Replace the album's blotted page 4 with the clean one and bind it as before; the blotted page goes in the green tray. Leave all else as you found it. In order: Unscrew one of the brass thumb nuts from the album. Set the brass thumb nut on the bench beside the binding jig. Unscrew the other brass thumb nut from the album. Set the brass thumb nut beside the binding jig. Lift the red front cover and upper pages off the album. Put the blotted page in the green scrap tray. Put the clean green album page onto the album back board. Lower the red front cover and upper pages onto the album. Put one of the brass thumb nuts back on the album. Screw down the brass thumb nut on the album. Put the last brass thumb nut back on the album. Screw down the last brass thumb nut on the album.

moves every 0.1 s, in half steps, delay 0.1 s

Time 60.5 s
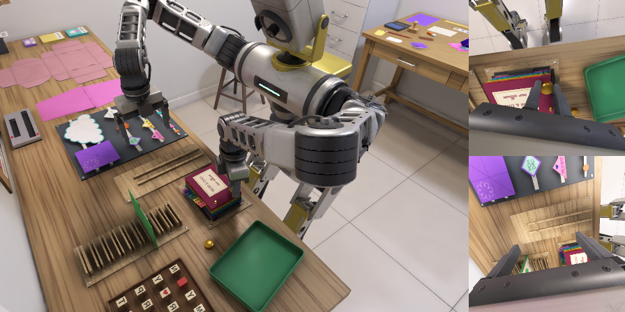C543 R440632418500600500581500559110e435565489 L501657387500600500538500407023e534570331

L497500500500380500500e499482512
L499500502500378500500
L499500502500386500500
L500500500500428500500
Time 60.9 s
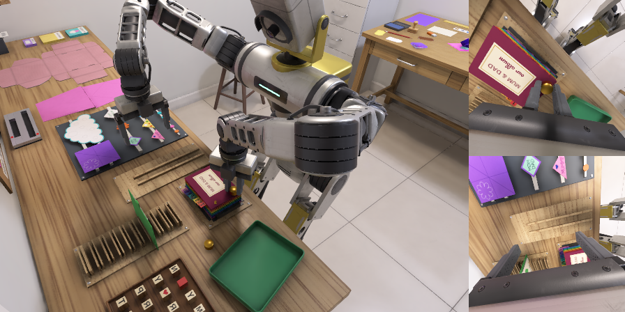C543 R440633419500600500581500559110e435565489 L501657387500600500596500472023e534567333

L500500500500474500512
hold
hold
hold
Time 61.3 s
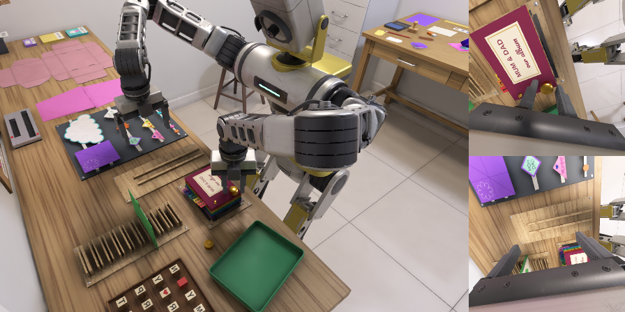C543 R440633419500600500581500559110e435565489 L501657387500600500600500503035e534566334

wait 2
L500500500500550500500
L500500500500600500500e502512491
L500500500500618500500
L500500500500620500500
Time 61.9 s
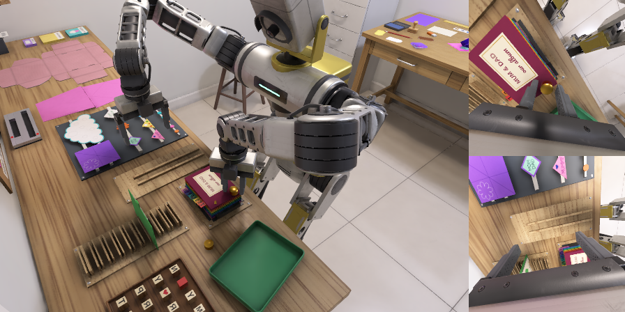C543 R440633418500600500581500559110e435565489 L501657387500600500595500468035e534567333

L500500500500620500500
L500500500500620500500e500512493
L500500500500622500500
L500500500500622500500
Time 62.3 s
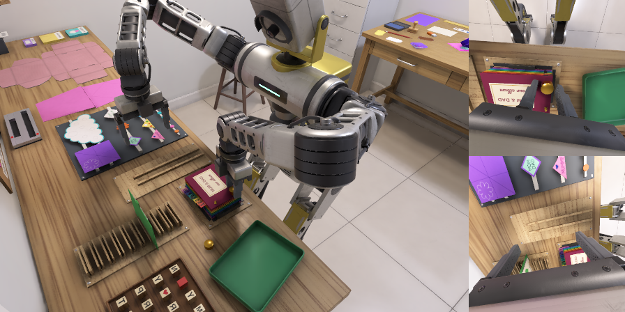C543 R440633418500600500581500559110e435565489 L501657387500600500545500411035e534571331

L500502500500620500500e500514493
L500500500500620500500
L500500500500620500500
L500500500500620500500e502512494
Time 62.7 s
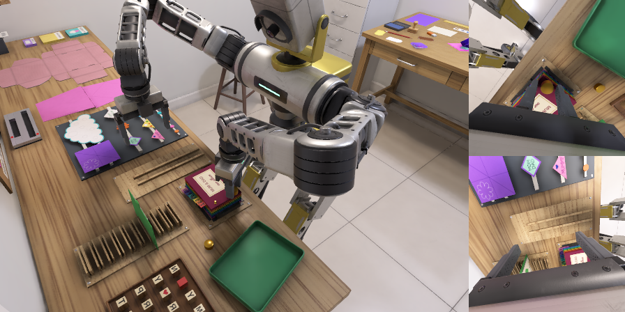C543 R440633419500600500581500559110e435565489 L501657387500600500448500415035e534574330

L501500498500620500500
L500500500500620500500e502506497
L500502500500620500500
L500500500500622500500
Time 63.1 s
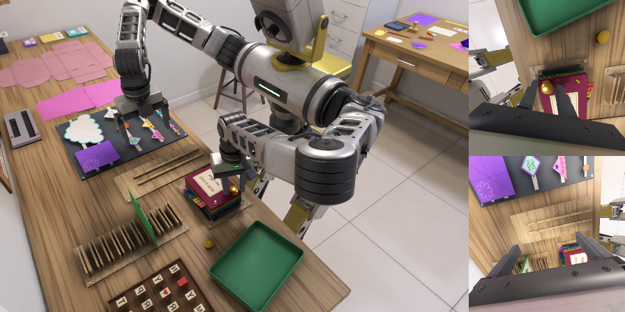C543 R440633419500600500581500559110e435565489 L501657387500600500401500487035e535577329

L500500500500622500500e501508496
L500500500500620500500
L500502500500620500500
L498500499500620500500
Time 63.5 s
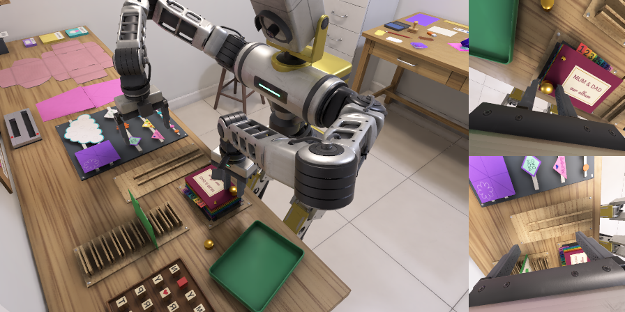C543 R440632418500600500581500559110e435565489 L501657387500600500428500570035e535579328

L498500499500620500500e500504500
L500500500500620500500
L500500500500620500500
L501500498500612500500
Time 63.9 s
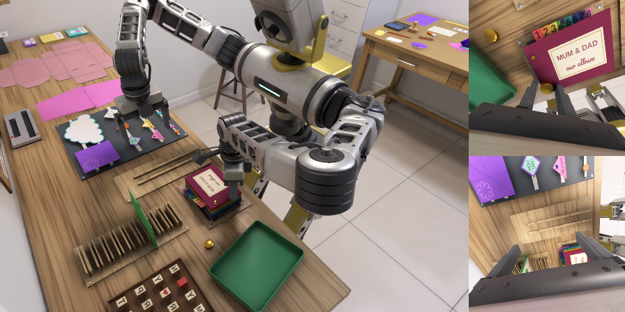C543 R440633419500600500581500559110e435565489 L501657387500600500509500600035e535581327

L500500500499572502500e499500502
L500500500499526502482
L500500500500504500500
hold
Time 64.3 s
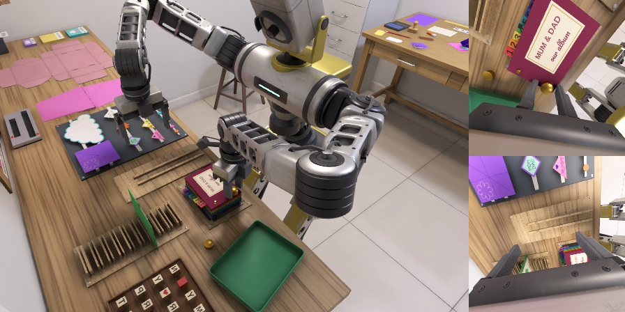C543 R440633419500600500581500559110e435565489 L501657387499600500560500580024e535582327

hold
L500500500498492499493
L500500500500450500504
L500500500500404500500
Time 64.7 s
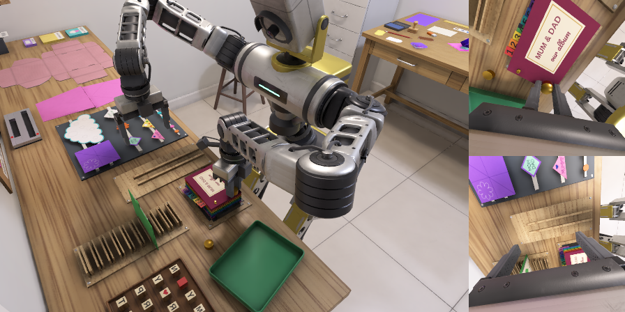C543 R440633418500600500581500559110e435565489 L501657387500600500558500582023e535582327

L500500500500384500500e498492503
L500500500500380500500
L500500500500380500500e500488503
L500500500500380500500
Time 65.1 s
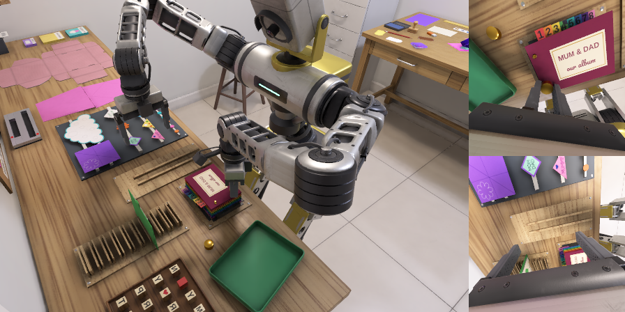C543 R440633419500600500581500559110e435565489 L501657387500600500483500599023e535580327

L500500500500380500500
L500500500500380500500e499492502
L500500500500378500500
L500500500500378500500e500488503
